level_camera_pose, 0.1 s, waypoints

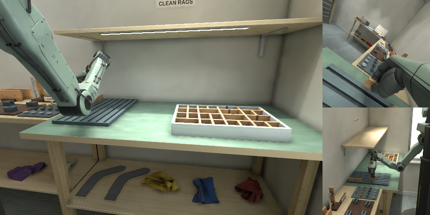R -476 198 915, -19 98 3, -97 -19 16, 4, tips 20 44 148, 30 67 150, 8 68 149, -13 45 70. Base. Camera 295, 0 28 96, 100 2 0
R381549479481598503403481516004t500500500i500500500m500500500r500500500 B500500500

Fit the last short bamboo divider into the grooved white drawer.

R386546482482598504405481524000t502515495i498491497m499495497
